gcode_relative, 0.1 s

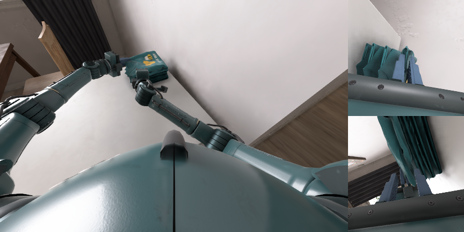R 599 156 879, 92 27 -27, -29 4 -96, 35. L 752 262 865, 82 -51 -25, 14 -25 96, 8. Base. Head 0 54. Camera 102 0 1235, 58 0 -81, 0 -100 0

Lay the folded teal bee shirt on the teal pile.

T1 G91 G1 X-2.6 Y-0.2 Z1.3
T2 G91 G1 X0.0 Y0.0 Z0.0 A0.0 B0.0 C0.0 S6.1
